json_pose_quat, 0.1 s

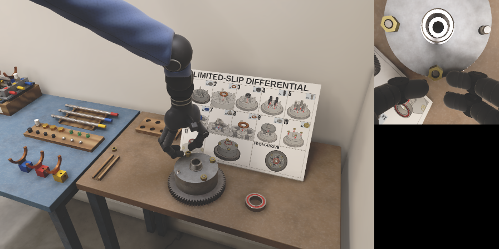R 636 -721 880, 1 0 -100, -17 99 0, 20, tips 0 -22 159, 15 21 160, -15 20 160. Base. Camera -131 -588 1524, 81 -15 -57, -22 -97 -6
{"arm": {"position": [0.636, -0.721, 0.880], "rotation": [0.002, -0.086, 0.996, -0.002], "gripper": 0.020, "thumb": [0.000, -0.022, 0.159], "index": [0.015, 0.021, 0.160], "middle": [-0.015, 0.020, 0.160]}, "base": [0.000, 0.000, 0.000]}

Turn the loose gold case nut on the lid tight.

{"arm": {"position": [0.619, -0.714, 0.881], "rotation": [0.003, -0.086, 0.996, -0.002], "gripper": 0.019, "thumb": [0.000, -0.021, 0.159], "index": [0.015, 0.019, 0.159]}}
